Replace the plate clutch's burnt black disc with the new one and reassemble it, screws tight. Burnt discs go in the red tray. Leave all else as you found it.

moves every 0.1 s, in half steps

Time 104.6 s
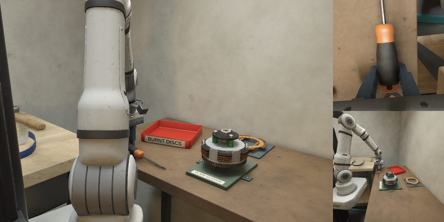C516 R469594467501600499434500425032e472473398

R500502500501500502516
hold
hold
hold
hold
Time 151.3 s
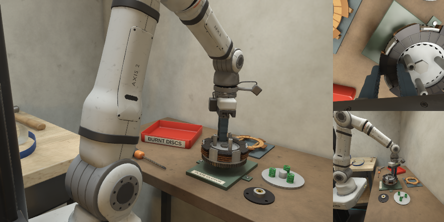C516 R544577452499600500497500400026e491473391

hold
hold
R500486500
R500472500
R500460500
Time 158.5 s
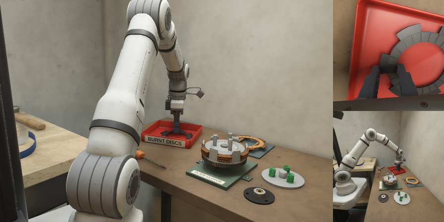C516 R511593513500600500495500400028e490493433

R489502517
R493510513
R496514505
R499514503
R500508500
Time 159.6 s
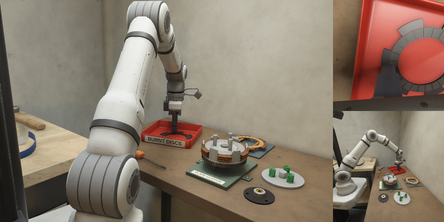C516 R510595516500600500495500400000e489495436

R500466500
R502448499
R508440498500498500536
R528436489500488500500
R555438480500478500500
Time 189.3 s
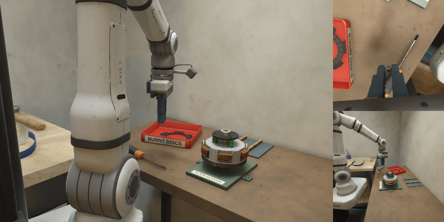C516 R498566459499600501482500402009e475469377

R608466451
R608466451
R610466450
R608470451
R599488456
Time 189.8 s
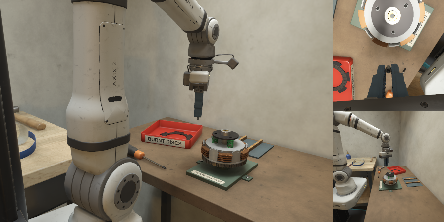C516 R526557445499600501482500402009e475469373

R586508461
R558526476
R530532488
R507522496
R502508499
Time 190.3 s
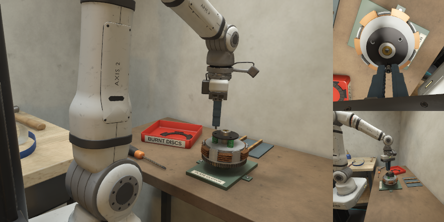C516 R536562440500600500482500402009e478469377

hold
hold
R500510500
R498518501
R498520501
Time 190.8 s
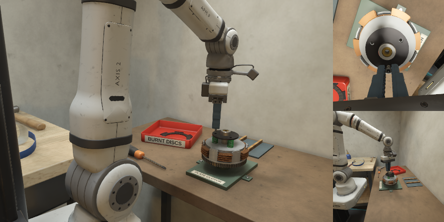C516 R536565440500600500482500402009e479469377

R500516500
R500514500
R500512500
hold
hold
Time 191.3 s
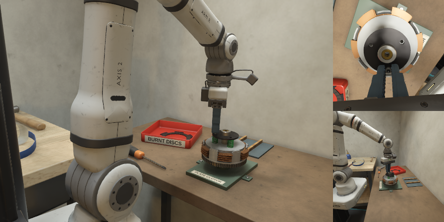C516 R536567440500600500482500402009e480469378

hold
R500500500500500500510
hold
hold
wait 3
R500486500
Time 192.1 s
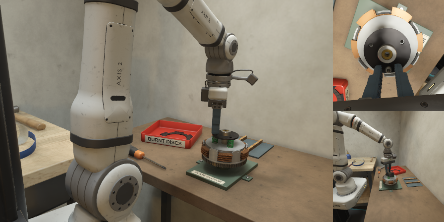C516 R536567440500600500482500402019e480469378

R496474502500498500500
R484460508500494500500
R467458520500488500500
R443472533500478500500
R422494544500472500500
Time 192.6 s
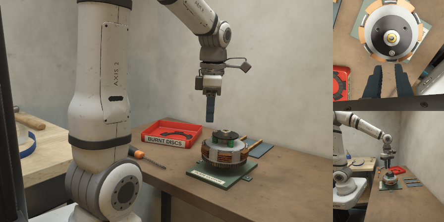C516 R532560443500600500487500401019e476469375

R411514550500468500500
R407522552500466500500
R407524552501466502500
R407524552501466502500
R409524551501466502500
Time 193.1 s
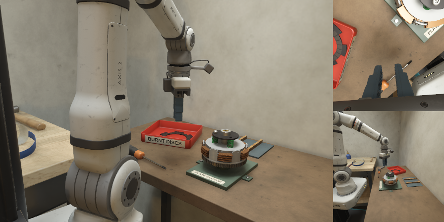C516 R508564457500600500518500402019e476469378

R409526551501466502500
R407526552501466502500
R407524552501468502500
R407524552500468500500
R408526553501466502500
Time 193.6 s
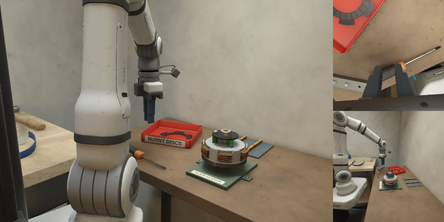C516 R488569468500600500543500410019e475470387

R408526553501466502500
R409526551501466502500
R409528551501468502500
R411532550501468502500
R426544544500472500500
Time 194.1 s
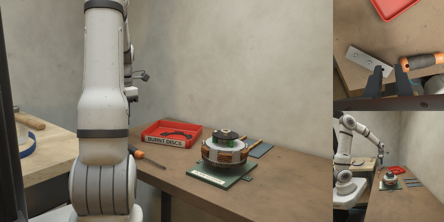C516 R463577483500600500569500427019e470474402

R443552533500478500500
R467550520501488502500
R486538508
R497520499
hold
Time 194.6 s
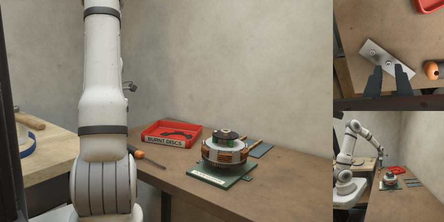C516 R455587487500600500576500435019e466478411

R500500500
hold
hold
R501514502
R501526502
R500530500
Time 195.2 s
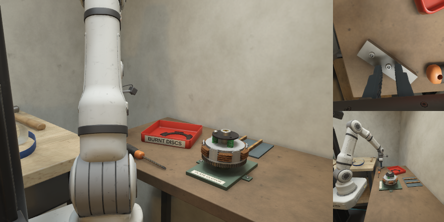C516 R455591488500600500576500435019e466478412

R500522500
hold
R500504500
hold
R500500500500498500480
hold
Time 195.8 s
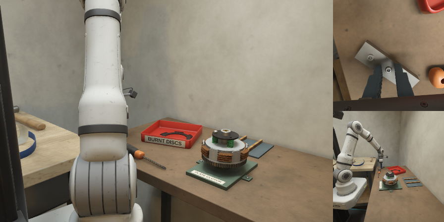C516 R455593488500600500576500435019e466479414

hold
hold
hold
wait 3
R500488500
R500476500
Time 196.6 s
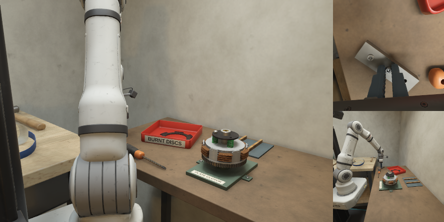C516 R455592488500600500576500435009e466479414

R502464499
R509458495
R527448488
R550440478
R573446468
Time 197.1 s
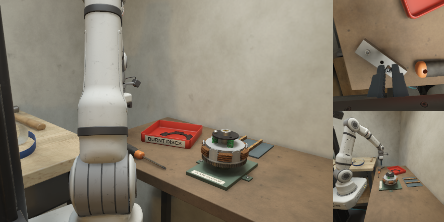C516 R460581485500600500576500435010e469475406

R587458460
R596468455
R601470455
R601472455
R601472455
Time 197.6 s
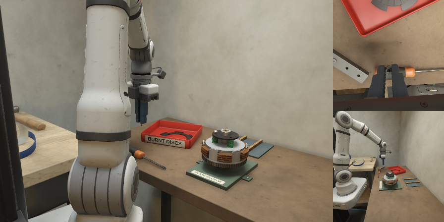C516 R481573476499600500576501435009e475471392

R601472455
R601472455
R601472455
R601472455
R601472455
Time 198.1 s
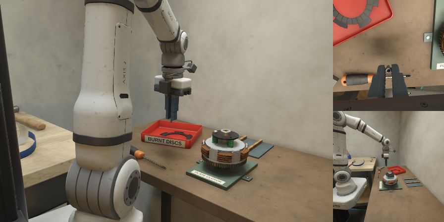C516 R505566464499600500576501435009e478470383

R601472455
R601472455
R601472455
R602474457
R600478458
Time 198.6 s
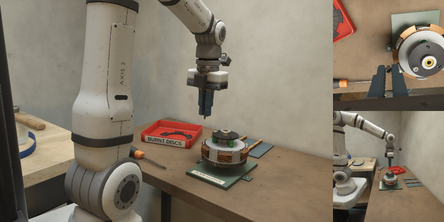C516 R532558451499600500576501435009e480470381

R590496461
R575516467
R548530479
R522530490
R505520497
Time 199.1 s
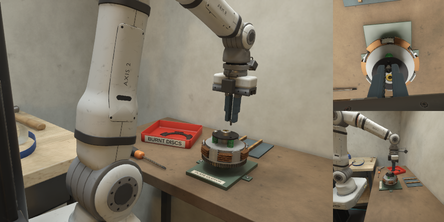C516 R548561444499600500576500435009e486471383

hold
hold
R498500501
hold
hold
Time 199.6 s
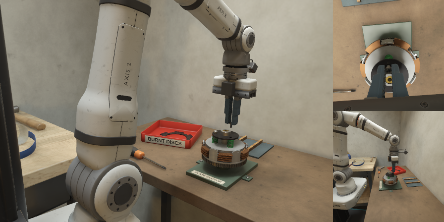C516 R548562444500600500576500435009e486471384

R500508500
R499516498
R499520498
R500516500
R500514500
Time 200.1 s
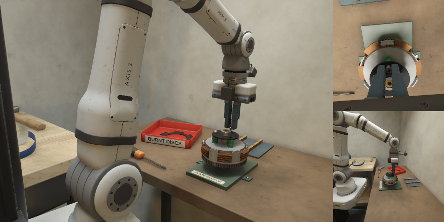C516 R548566444500600500576500435009e487471384

R500512500
hold
hold
hold
R500500500500500500510
hold
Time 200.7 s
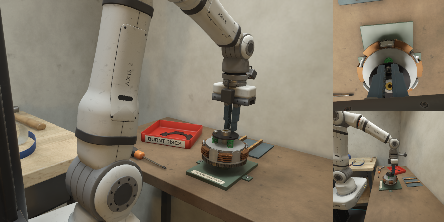C516 R548567444500600500576500435012e487471385

hold
hold
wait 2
R500486500
R496474502
R482460509502496499500
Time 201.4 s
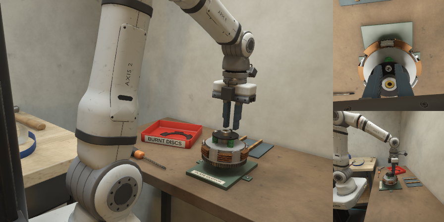C516 R548565444500600500576500435019e487471384

R465456519502488499500
R438470533500480500500
R419492543498474501500
R407512550498472501500
R405518551500470500500
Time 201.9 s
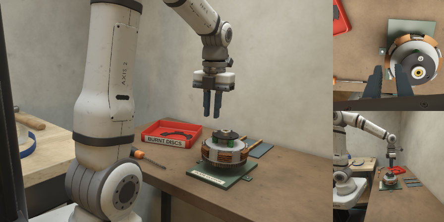C516 R532560453500600499586499449019e481470382

R405522551501470502500
R407522550501470502500
R407522550501470502500
R405522551503470501500
R405522551501470502500
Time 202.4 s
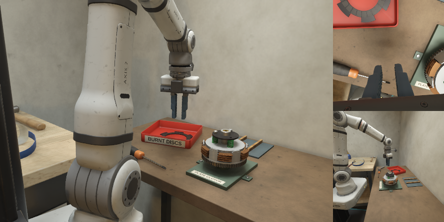C516 R509565466500600500596500473019e479470386

R405522551500470500500
R406522553500470500500
R406522553501470502500
R407522552501470502500
R407522550501470502500
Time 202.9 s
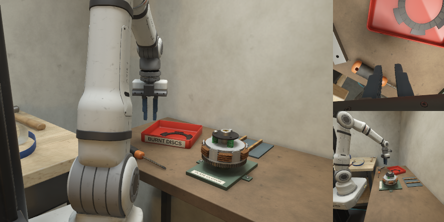C516 R486571479500600499600500499019e476472396

R405520551501470502500
R405522551501470502500
R407526552501470502500
R411530550501472502500
R422540541500476500500
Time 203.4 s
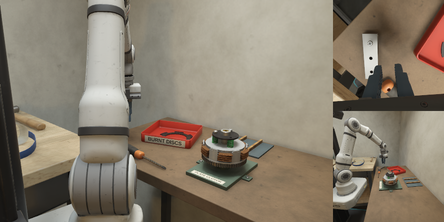C516 R462577492500600500597500524019e469477409

R440550532500482500500
R465548519501488502500
R484538508
R496520502
hold
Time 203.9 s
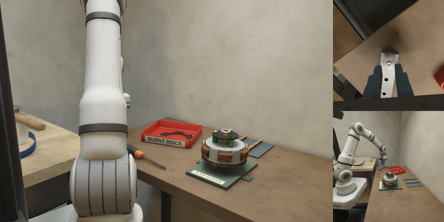C516 R454587496500600500594500533019e466481418

hold
hold
hold
R500514500
R502526499
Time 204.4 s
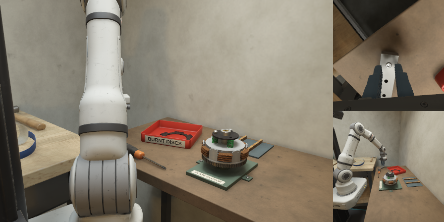C516 R454589496500600500594500533019e466481418

R502530499
R502522499
R500512500
R500506500
hold
R500500500500500500480
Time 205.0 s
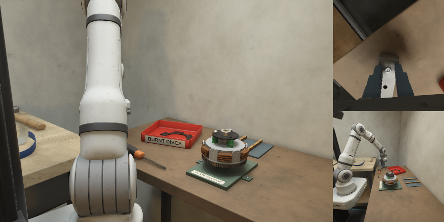C516 R454592496500600500594500533019e465482420

hold
hold
hold
hold
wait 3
R500488500
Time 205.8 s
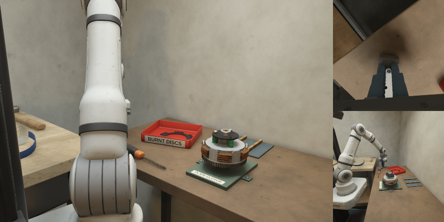C516 R454593496500600500594500533009e465482420

R500474500
R504460498
R510452493
R532444479
R554440462
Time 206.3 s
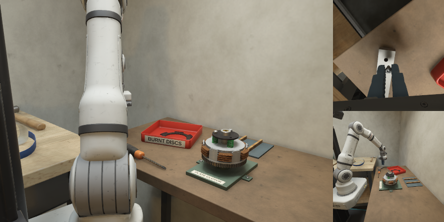C516 R455585496499600500594500533009e467479414

R578448447
R590460439
R595470436499500498500
R597472435
R597472435
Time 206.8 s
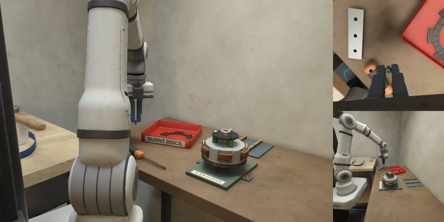C516 R475574481499600500594501533009e474473397

R597472435
R597472435
R597474435
R598474434
R598472434
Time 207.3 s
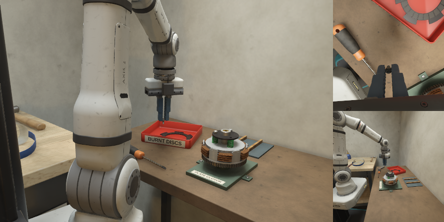C516 R501566463499600500594501533009e476470382

R598472434
R597472435
R598472437
R599472436
R599474436
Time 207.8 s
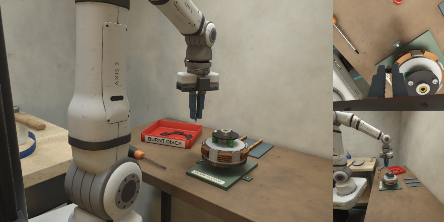C516 R525559446499600500594501533009e476469375

R597478435
R589496441
R577514450
R551528468
R526532484
